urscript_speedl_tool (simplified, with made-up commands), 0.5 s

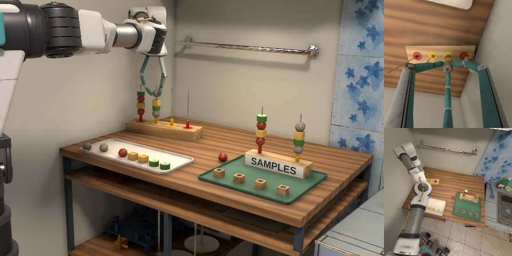R -133 335 1792, 1 100 0, -58 1 82, 24, tips 0 -19 198, 16 10 199, -16 9 199. Base. Camera 501, 1 26 97, 100 -2 0

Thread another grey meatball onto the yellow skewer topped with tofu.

speedl(in_tool([0.000, 0.000, 0.009, 0.00, 0.00, 0.00]), a=5)
rq_move(211)
set_thumb([0.000, -0.021, 0.004])
set_index([0.025, 0.017, 0.007])
set_middle([-0.024, 0.015, 0.006])
set_base([0.000, 0.000, 0.000])
